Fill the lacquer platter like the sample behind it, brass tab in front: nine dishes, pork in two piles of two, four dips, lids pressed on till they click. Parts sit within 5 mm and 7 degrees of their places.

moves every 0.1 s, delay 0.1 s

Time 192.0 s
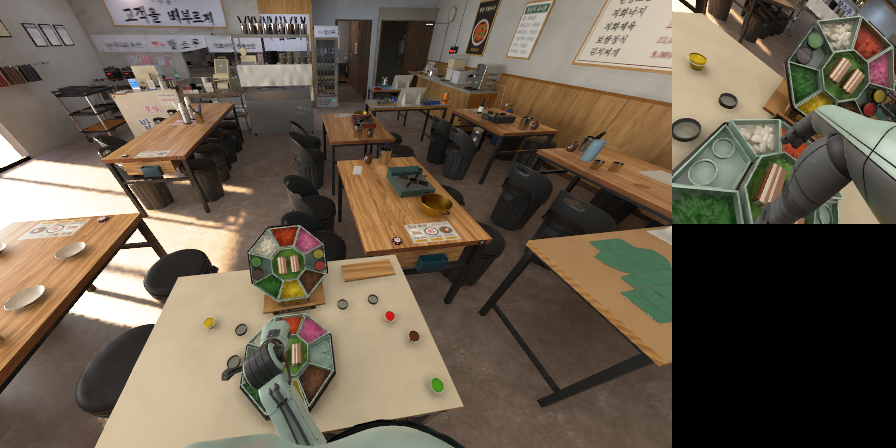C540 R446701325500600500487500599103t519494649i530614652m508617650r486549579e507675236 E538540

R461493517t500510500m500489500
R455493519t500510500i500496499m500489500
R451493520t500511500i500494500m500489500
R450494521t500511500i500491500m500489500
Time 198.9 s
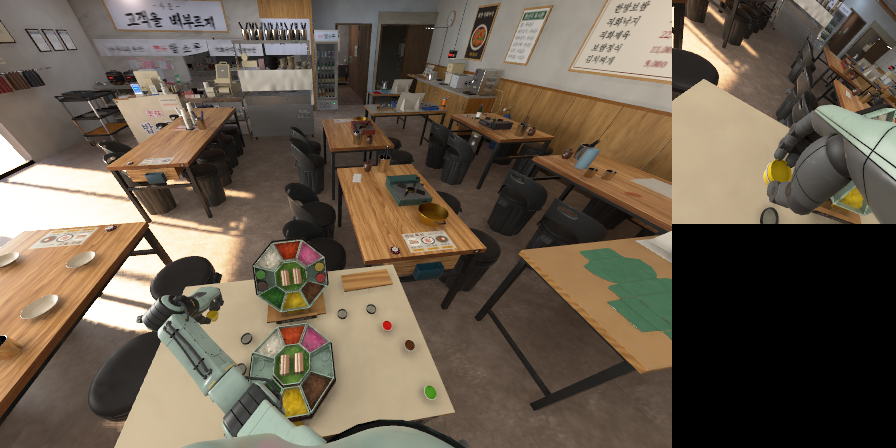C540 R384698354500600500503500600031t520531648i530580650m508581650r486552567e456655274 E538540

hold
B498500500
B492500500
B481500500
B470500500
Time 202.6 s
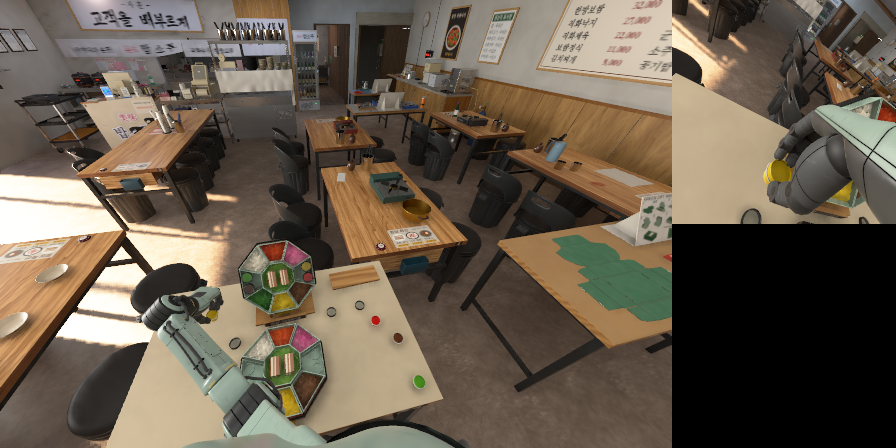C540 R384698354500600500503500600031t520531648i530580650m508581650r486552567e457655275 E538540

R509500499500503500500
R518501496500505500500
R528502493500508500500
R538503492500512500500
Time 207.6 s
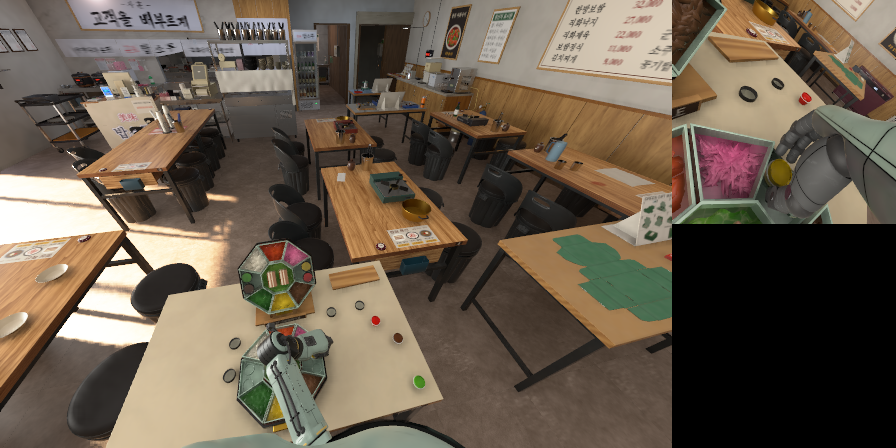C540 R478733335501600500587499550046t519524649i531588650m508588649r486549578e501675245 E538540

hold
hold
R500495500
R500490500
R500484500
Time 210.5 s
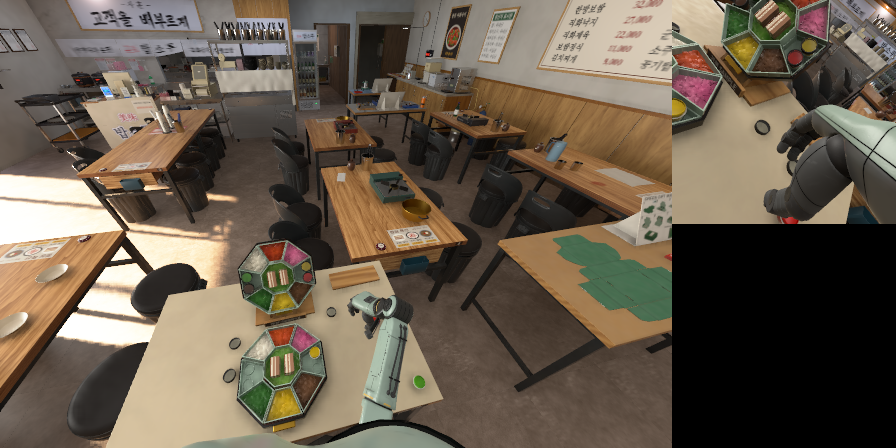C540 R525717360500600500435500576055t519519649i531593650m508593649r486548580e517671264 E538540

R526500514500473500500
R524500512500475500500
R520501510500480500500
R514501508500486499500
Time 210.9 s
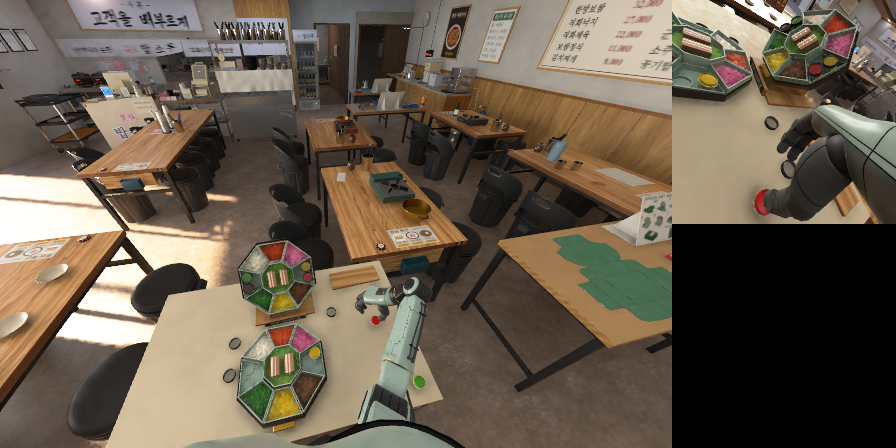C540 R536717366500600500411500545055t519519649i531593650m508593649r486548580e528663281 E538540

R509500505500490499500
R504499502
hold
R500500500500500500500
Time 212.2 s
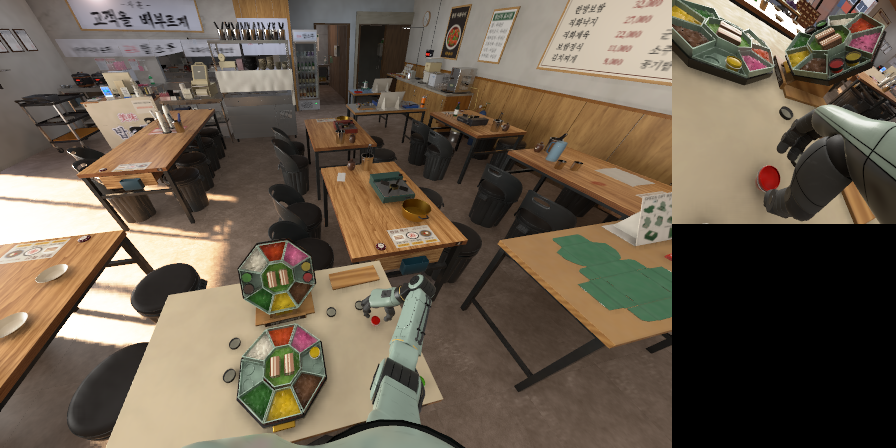C540 R541730368500600499406500534055t519519649i531593650m508593649r486548580e532658288 E538540

R500514500t500510500i500492500m500492500
R500509500t500511500i500490500m500490500
R500505500t500503500i500491500m500491500
Rt500502500i500496500m500496500
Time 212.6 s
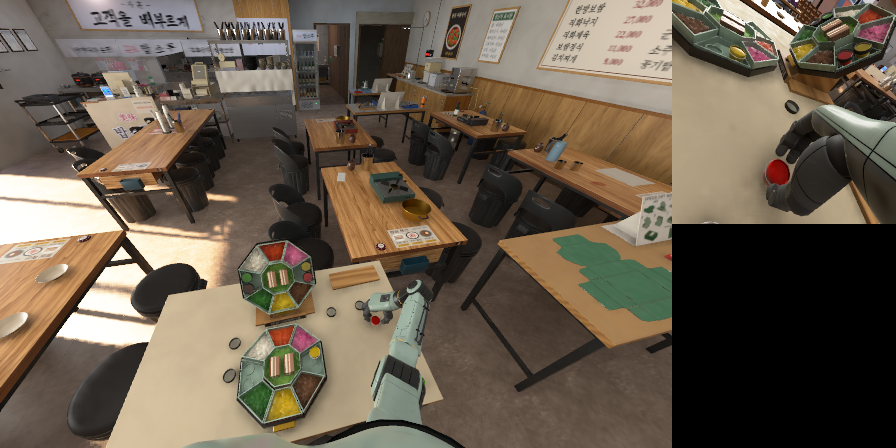C540 R541736368500600499406500534035t519530649i531584650m508584649r486548580e532658289 E538540

R500501500t500499500i500501500m500501500
Rt501504499i499501500m500501500r500500499
Rt501506499i499499500m500499500r500500496
Ri499497500m500497500
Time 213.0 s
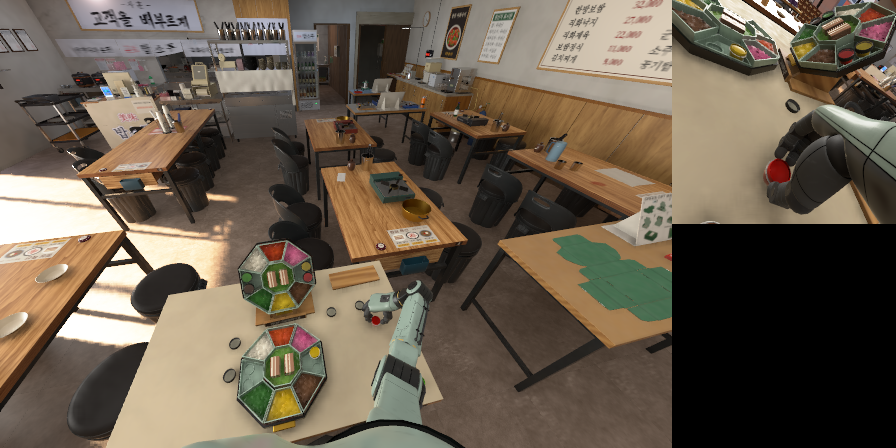C540 R541736368500600499406500534033t520531648i530583650m508583650r486548578e533658289 E538540

Rt500505499m500496499r500500496
Rt500505499i500497499r500500497
Rt500506499i500497499m500496499r500500497
Rr500501497
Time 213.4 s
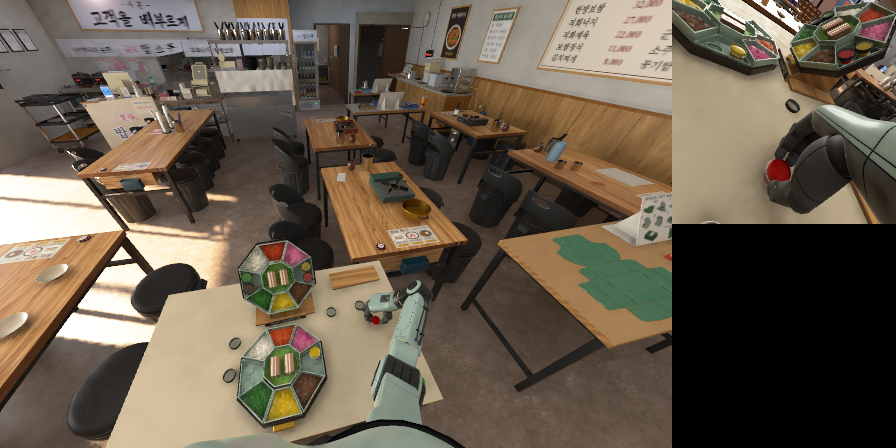C540 R541736368500600499406500534032t520532648i530582650m508582650r487548574e533658289 E538540

Rr500501497
R500498499r500501497
R500494500t500507499i500497500r500501497
R500487500
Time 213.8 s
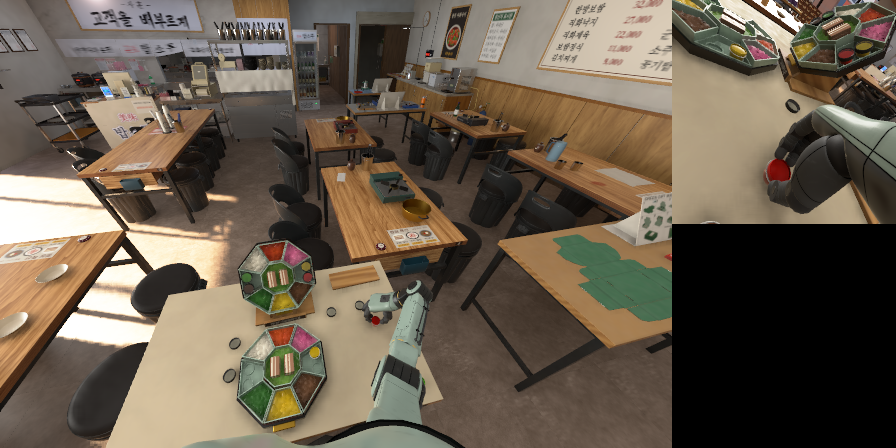C540 R541735367500600499406500534032t520532648i531581650m508582650r486550570e532658289 E538540

R500481500
R500476500i499496499m500496499r500501498
R500471501
R495473497
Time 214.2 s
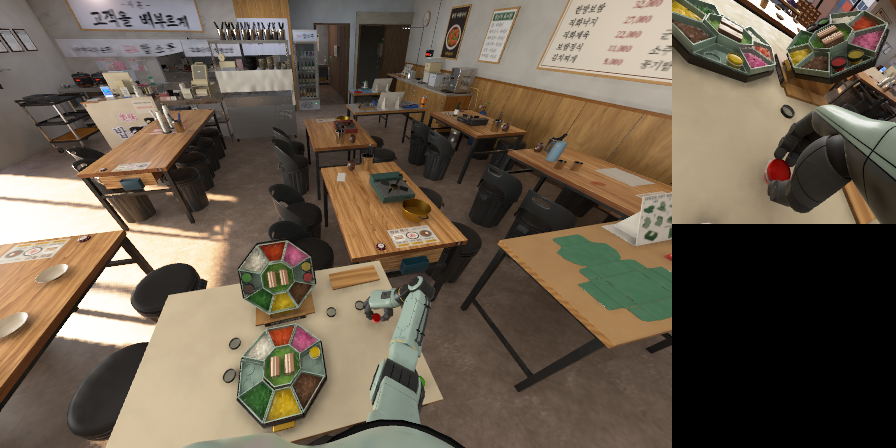C540 R541724368500600500406500534031t519532649i531581650m508582650r486551568e531659287 E538540

R487479491500499500500
R477485483500497500500
R468489477499496500500
R462493472499496500500
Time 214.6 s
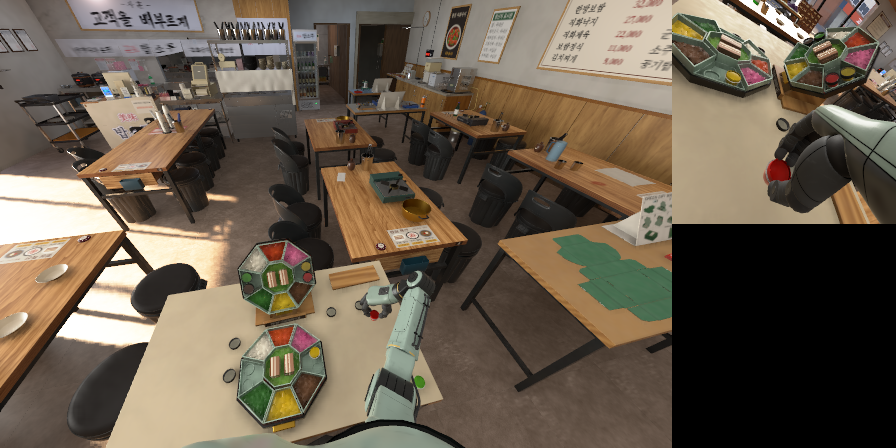C540 R532717361501600500405501531031t519532649i530581650m508582650r486551567e525665279 E538540

R458495469499495500500
R456497467499495501500
R455499467500495501500
R455500467500494501500
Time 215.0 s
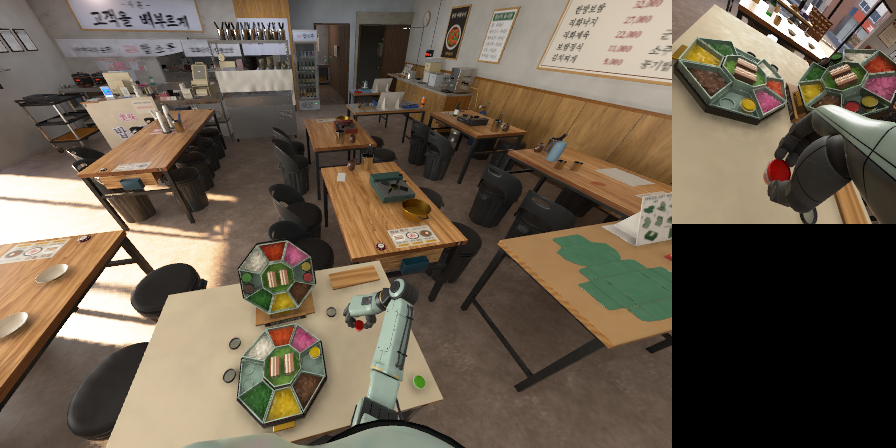C540 R516715349501600500403501525031t519532649i530581650m508582650r486551567e515671265 E538540

R455501468499495501500
R456502468499495501500
R456504467499495501500
R459504469499495501500
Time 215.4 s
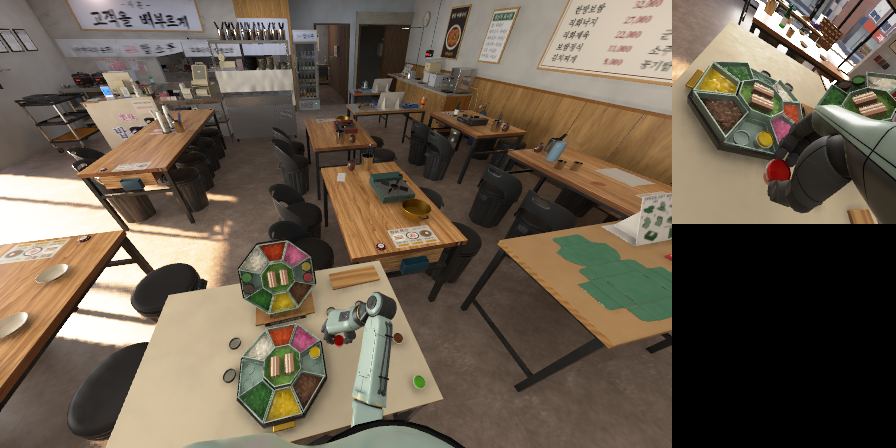C540 R496715335501600500401501517031t519532649i530581650m508582650r486551567e508675250 E538540

R465504474500496501500
R473504481500497501500
R483503487
R490502493500499501500
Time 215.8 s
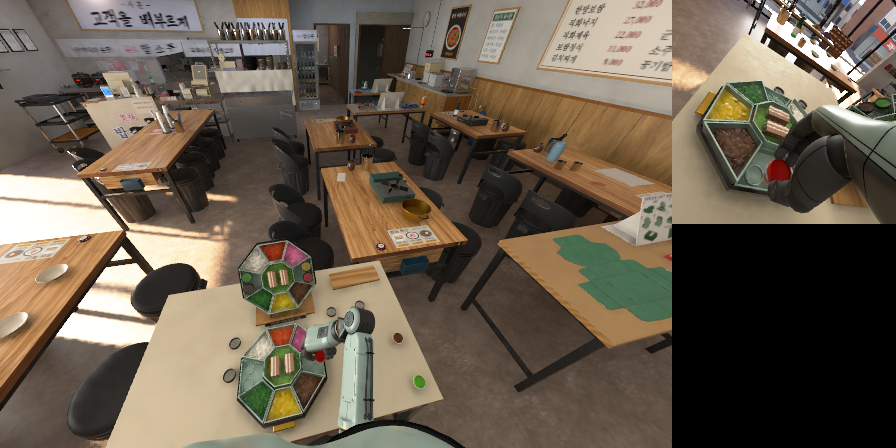C540 R482717324502600500401502512031t519532649i530581650m508582650r486551567e506675242 E538540

R495502496
R498501498500499501500
hold
Rt502508499i500497500r500501500
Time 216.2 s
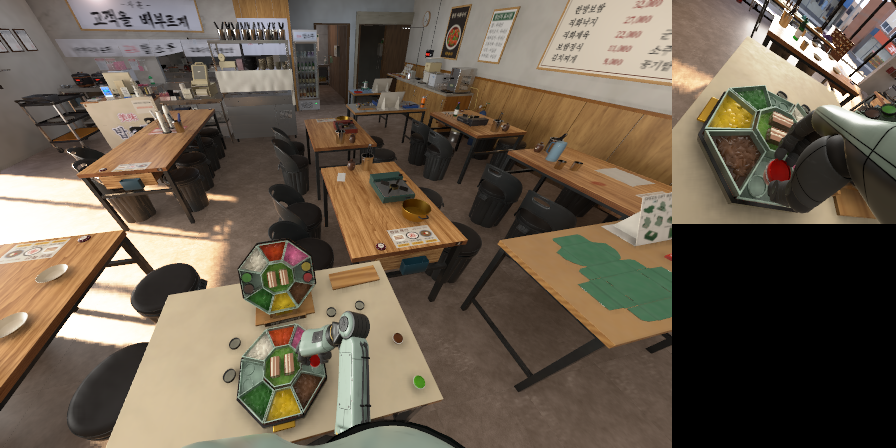C540 R480718323501600500401501511031t519532649i530581650m508582650r486551567e506675240 E538540

hold
hold
hold
hold
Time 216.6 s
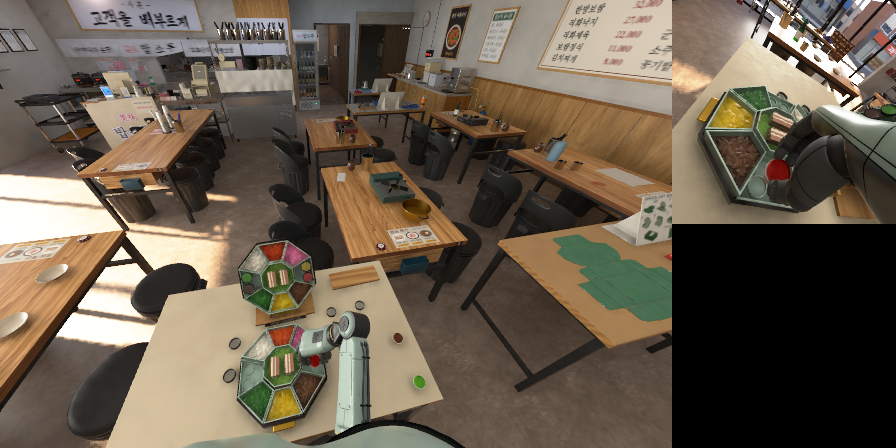C540 R480718323500600500401500511031t520532649i531581650m508582650r486552567e506675240 E538540

R501507501
R501515502
R501519501
R501518500
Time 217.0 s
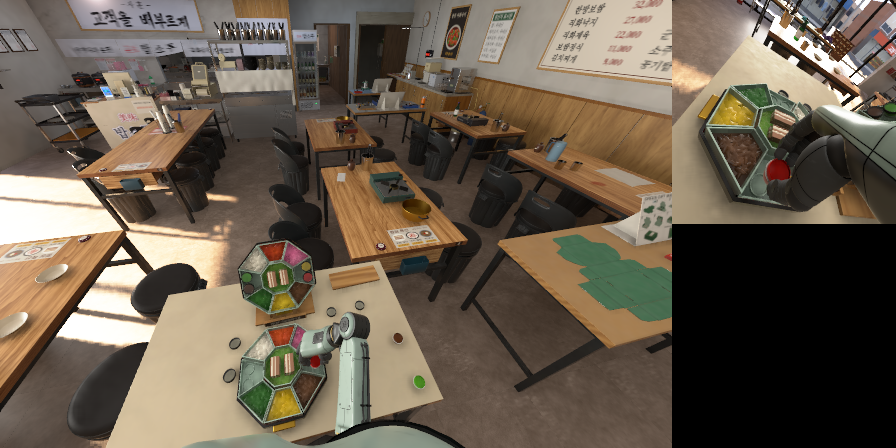C540 R480722323500600500401500511031t520532649i531581650m508582650r486552567e506675240 E538540

R500517500t500507498m499496499
R500516500
R500514500
R500511500
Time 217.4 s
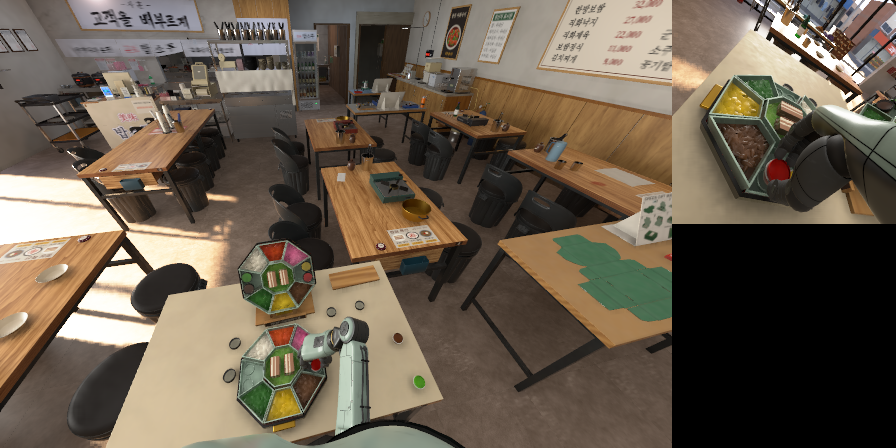C540 R480730323500600500401500510031t520532649i531581650m508581650r486552567e506675240 E538540

R500507500
R500504500t500505499i500497499m500497499
Rt500502500i500499500m500499500
R500501500t500499500i500501500m500501500
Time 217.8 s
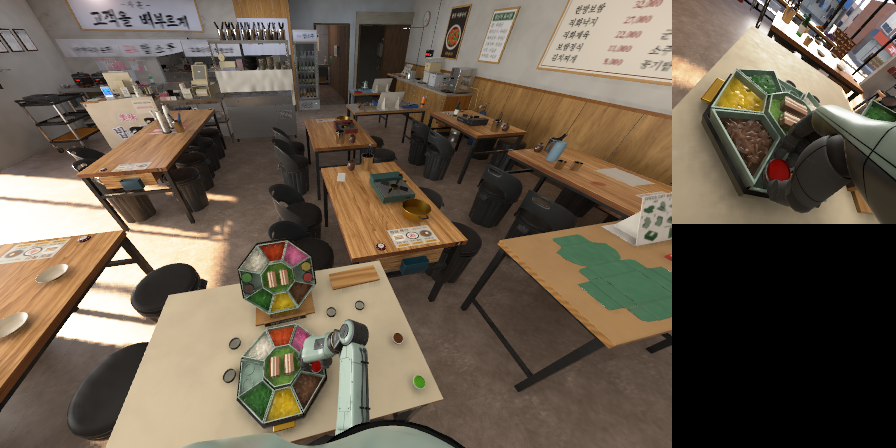C540 R480732324500600500401500511032t520531649i531581650m508581650r486552567e506675240 E538540

hold
Rt500499500i500501500m500502500
Ri500502500
Rt500497500i500504500m500504500
Rt500493500i500507500m500506500r500498503
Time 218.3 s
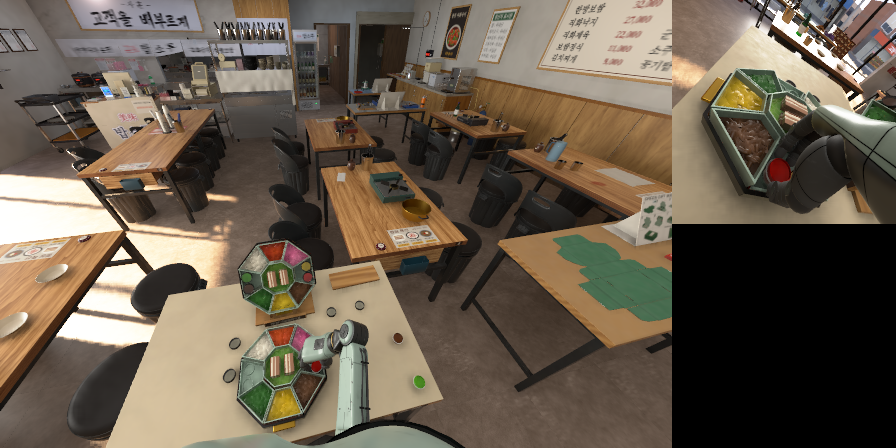C540 R480732323500600500401500511036t520529649i531584650m508584650r486552567e506675240 E538540

Rt500494500i500505500m500505500r500497507
Rr500497508
Rt500499500r500498508
Rr500499506
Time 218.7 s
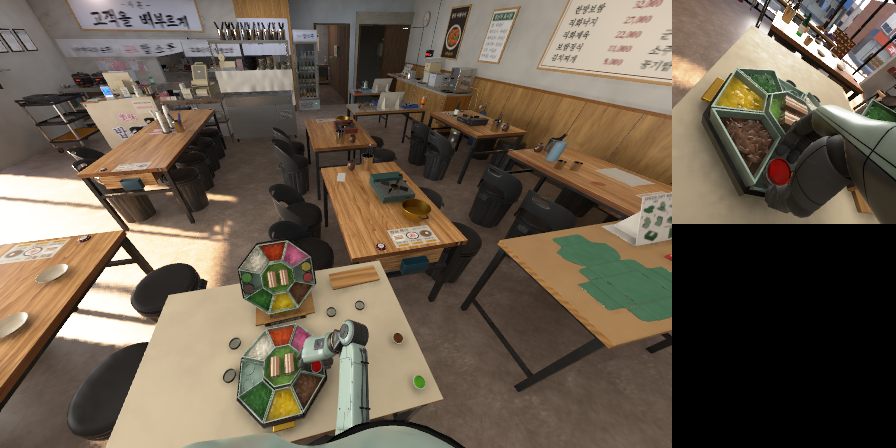C540 R480732323500600500401500511046t520524649i531589650m508589650r487549574e506675240 E538540

Rr500500504
hold
hold
R500496500
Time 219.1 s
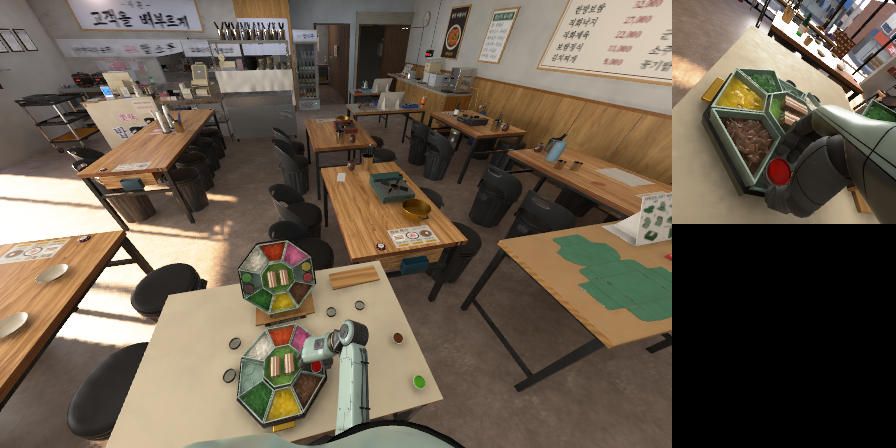C540 R480732323500600500401500511047t519524649i531589650m508589650r486548579e506675240 E538540

R500490500
R500484499
R502481500t500499500i500501500m501501500
R511482504499502501500t500495500i500504500m501504500
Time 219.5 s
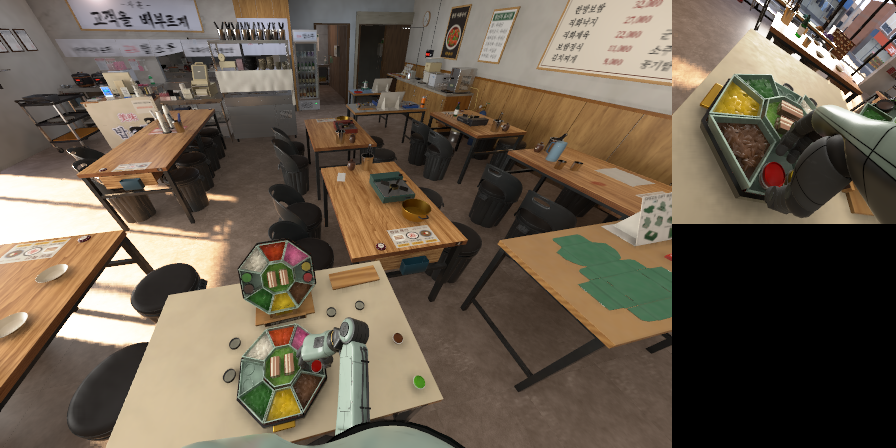C540 R481725324500600500401500511048t519523649i531589650m508589650r486548579e506675240 E538540

R522485508499505501500
R535487511500508500500m500503500
R545489514500509499500t500499500
R551491516500511499500
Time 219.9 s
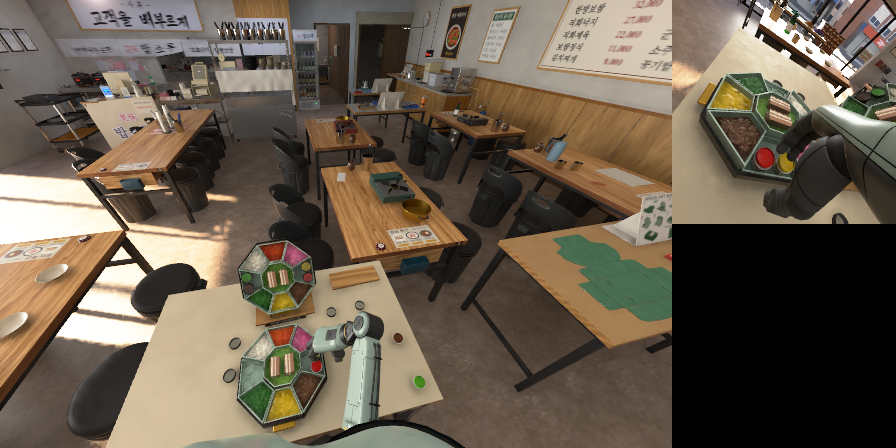C540 R495720328499600500402499521055t519519649i531593650m508593650r486548579e507675244 E538540

R555492518499512499500
R557494519499512499500
R558496519500512499500
R558497519500512499500
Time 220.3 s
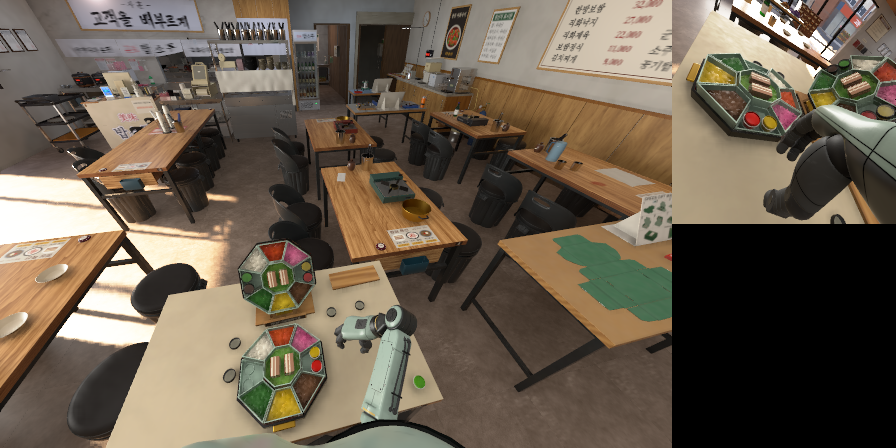C540 R523717337499600500409499541055t519519649i531593650m508593650r486548579e513674253 E538540

R558498518500512499500
R558499518500513498500
R557501518500512498500
R551502517500511499500
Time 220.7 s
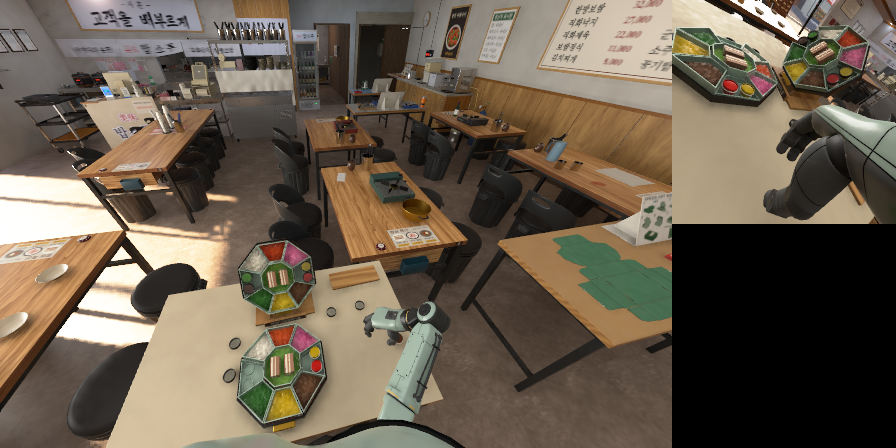C540 R545717344499600500416499555055t519519649i531593650m508593650r486548579e523671263 E538540

R542502514500509499500
R530502510500507498500
R520502506500505499500
R510501503500502499500
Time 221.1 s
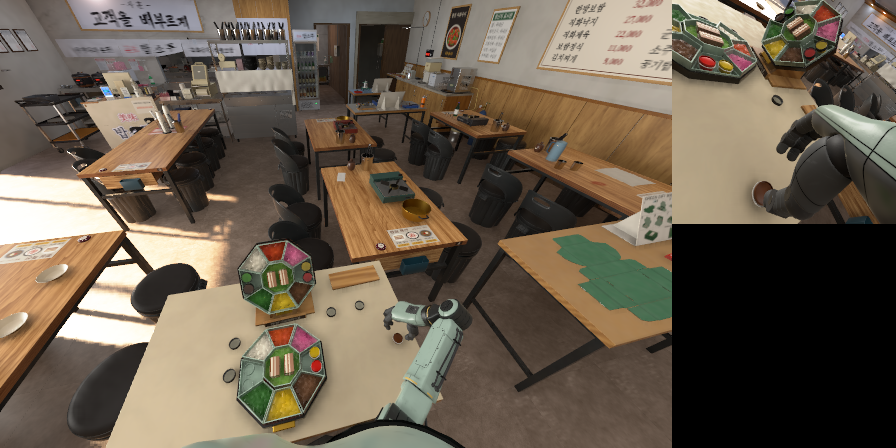C540 R560718348499600499423500564055t519519649i531593650m508593650r486548579e531668268 E538540

hold
hold
hold
R502507502
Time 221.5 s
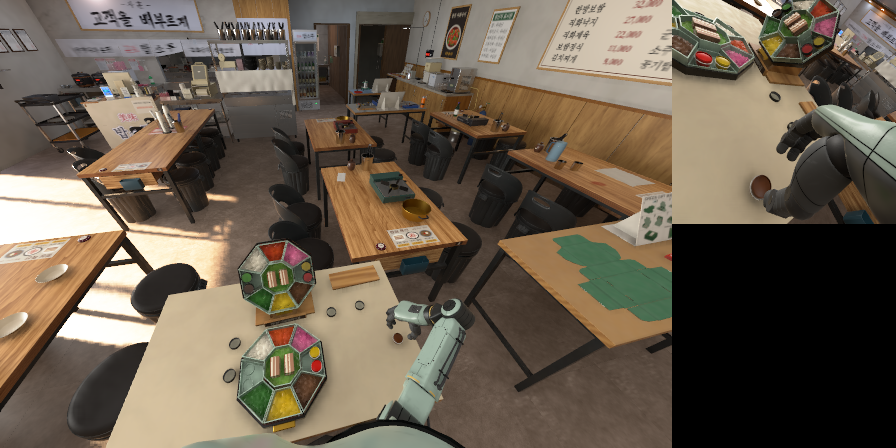C540 R560718348500600499423500564055t519519649i531593650m508593650r486548579e531668268 E538540

R504516503501500500500
R503521503
R501523501
R500523500
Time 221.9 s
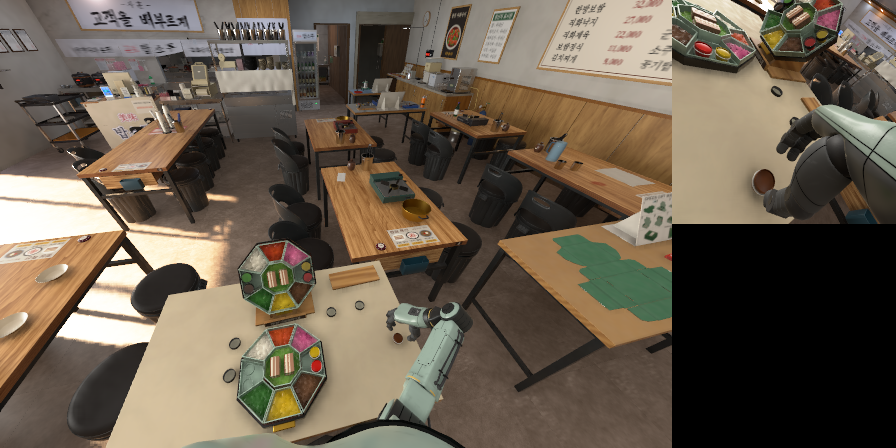C540 R561726349500600500423500564055t519519649i531593650m508593650r486548579e532667269 E538540

R500522499t500503500i500497500m500498500
R500518499t500506500i500493500m500494500
R500514500t500509500i500490500m500491500
R500509500t500511500i500493500m500489500
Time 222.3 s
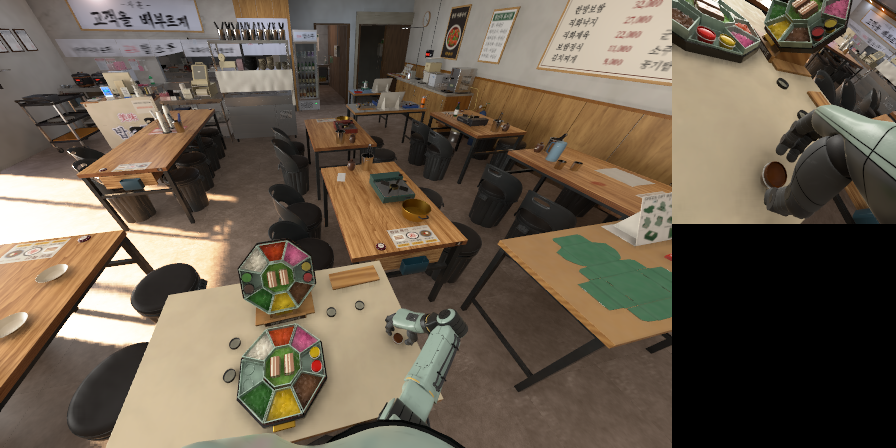C540 R561735349500600500423500564044t519524649i531586651m508588650r486548579e532667269 E538540

R500505500t500504500i500493500m500494500
Rt500504500m500495500
Rt500501499i499497499m500499499
Rt500505499i499497499m500498499r500500498
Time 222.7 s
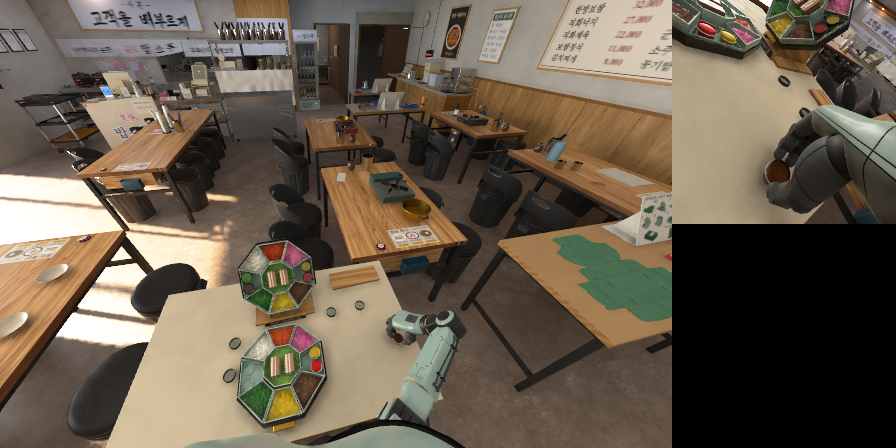C540 R561736349500600500423500564033t519529649i531580650m508581650r486548579e532667269 E538540

Rr500500496
Rt501506499m500497499
Ri500497499r500500496
Rr500500497
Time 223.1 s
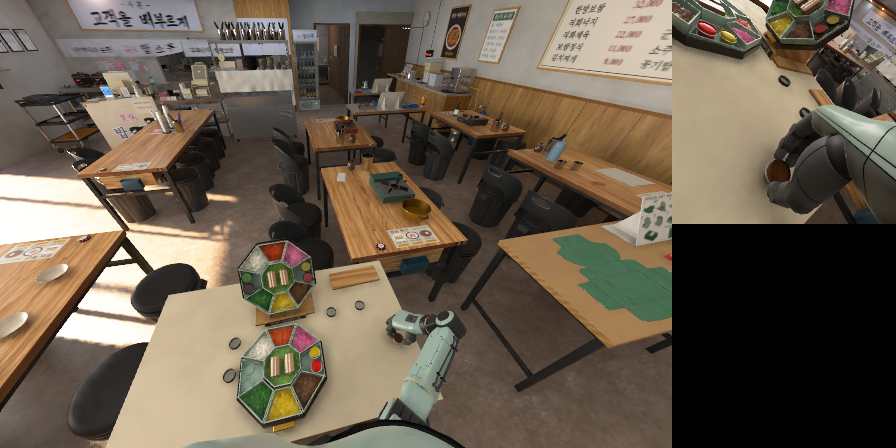C540 R561736349500600500423500564032t520530649i531580650m508581649r487548575e532667269 E538540

Rt500506499r500500497
Rr500501497
Rr500501497
R500496500
